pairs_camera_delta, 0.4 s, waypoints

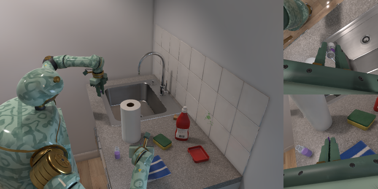R -6 259 1117, -4 -1 100, 100 4 4, 1. L -254 -6 1399, 2 85 53, 51 -46 73, 21. Base. Camera 909, 0 -86 -51

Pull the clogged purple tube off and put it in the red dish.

R: position x=+62 y=+4 z=-2 rotation rx=-7.6 ry=+5.1 rz=+3.1 grip=-1 | L: position x=-34 y=-54 z=+75 rotation rx=+1.5 ry=+12.3 rz=+7.5 grip=-20 | base forward=+0 left=+0 turn_left=+0.0
